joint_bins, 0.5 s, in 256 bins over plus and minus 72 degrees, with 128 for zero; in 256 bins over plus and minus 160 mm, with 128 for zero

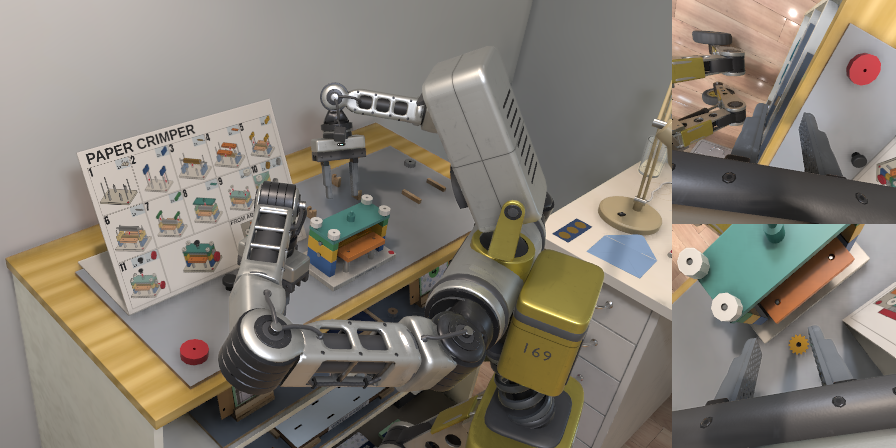R joints 99 52 -95 75 -61 104 74, 449 -288 120, -34 29 -90, 72 69 -5, 48. L joints 115 51 -95 119 -69 95 -30, 359 184 170, 0 0 -100, 99 -14 0, 33. Torso joints 327. Base. Camera -96 1053 1016, 31 -77 -56, -89 -44 10

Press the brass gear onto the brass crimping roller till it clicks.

118 125 128 120 128 123 110 110 128 128 128 128 128 128 128 76 128 128 128 128
